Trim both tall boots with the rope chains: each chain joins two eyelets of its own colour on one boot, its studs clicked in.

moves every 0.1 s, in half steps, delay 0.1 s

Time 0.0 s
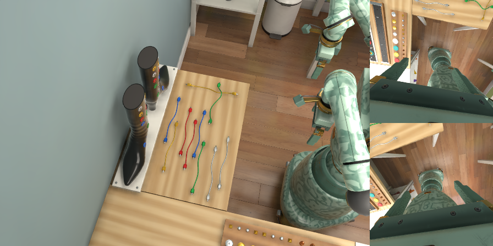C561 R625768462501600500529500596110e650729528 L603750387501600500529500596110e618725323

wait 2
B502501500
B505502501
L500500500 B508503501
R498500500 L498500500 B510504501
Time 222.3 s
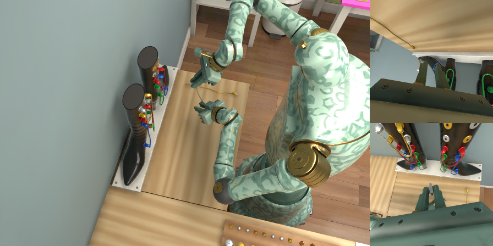C561 R512788452444582492488501599014e566743525 L520841461446558561425500434020e541811355

hold
hold
hold
hold
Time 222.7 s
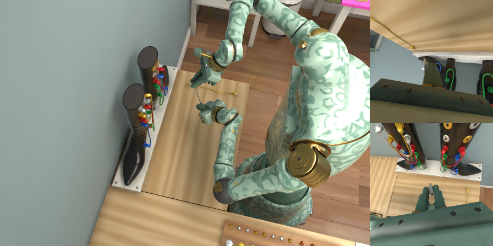C561 R512788452444582492488501599014e566743525 L520841461446558561425500434000e541811355

hold
hold
hold
L499500494
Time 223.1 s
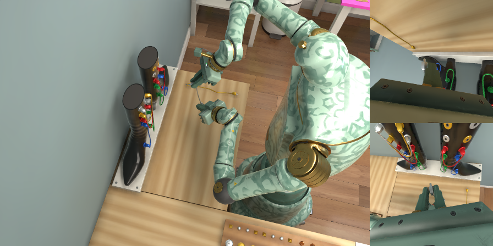C561 R512788452444582492488501599014e566743525 L520841461446558561425500434000e541811355

L499500487
L498500483
L498500479
L497500477
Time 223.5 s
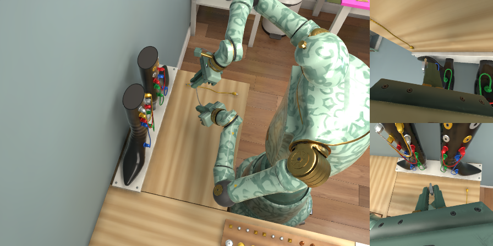C561 R512788452443582492488501599014e566743525 L520841458446558562425501434000e541811353

L499500477
L496500479
L498500479
L498500479
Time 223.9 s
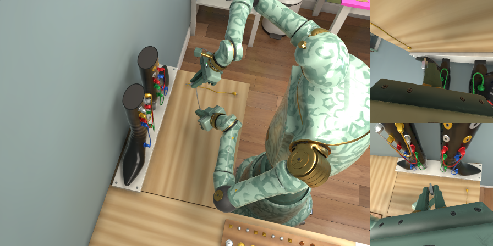C561 R512788452444582492488501599014e566743526 L519841453446558561425500434000e540810348

L498502483
L498500489
hold
hold
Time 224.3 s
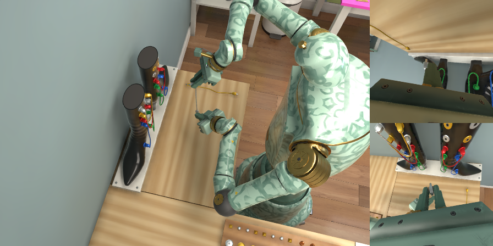C561 R512788452444582492488501599014e566743526 L519841450446558561425501434000e540809344

hold
hold
hold
hold
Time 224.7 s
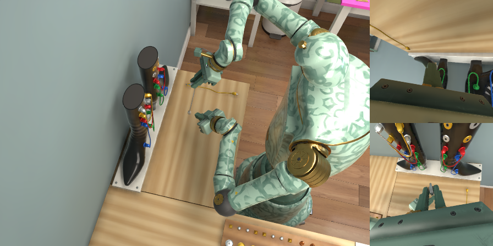C561 R512788452444582492488501599014e566743525 L518841450446558561425500434000e540809344

L502500500500500500540
L500500500500500500540
L500500500500500500540
L500498500500500500520
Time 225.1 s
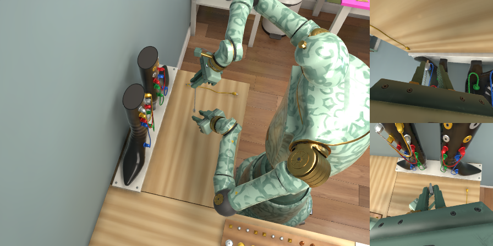C561 R512788452443582492488501599014e566743525 L518841450446558561425501434040e540809344

hold
hold
hold
L499500504
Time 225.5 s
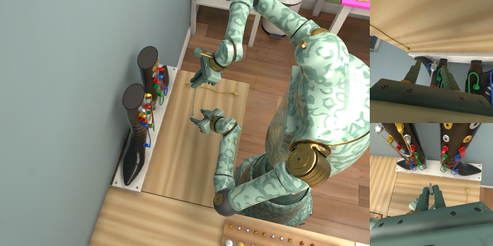C561 R512788452443582492488501599014e566743525 L518841450446558561425501434050e540809344

L489500512
L478498526
L476498527
L486498515
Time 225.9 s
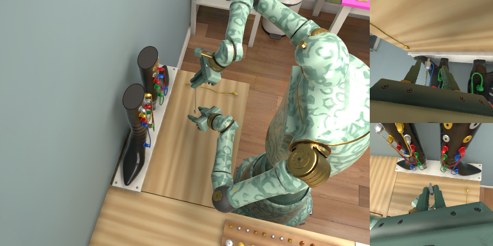C561 R512788452444582492488501599014e566743525 L515841454446558561425501434050e539809347

L495500505
L500500500502500500500
hold
hold
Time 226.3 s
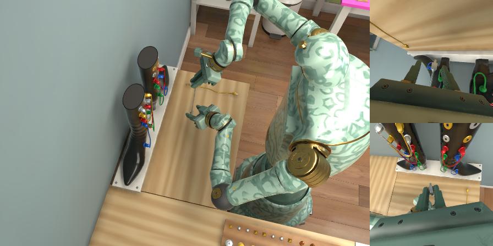C561 R512788452443582492488501599014e566743525 L514842455446557562425501434050e538808349

L502498500
hold
hold
hold
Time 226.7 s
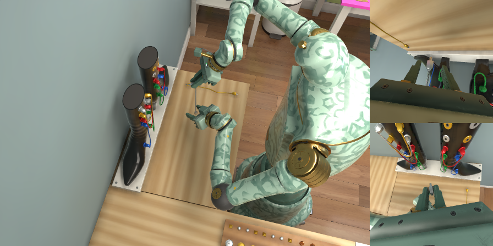C561 R512788452444582492488501599014e566743525 L514841455446557562425501434050e539808349

L500500500500500500460
L500500500500500500460
L500498500500500500467
hold
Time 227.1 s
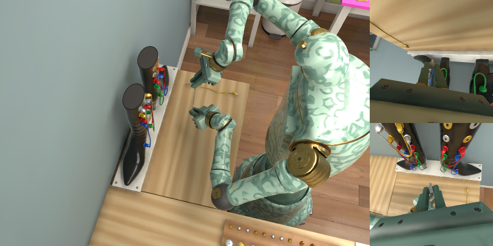C561 R512788452444582492488501599014e566743525 L514842456446557562425501434013e539808349

hold
hold
hold
hold
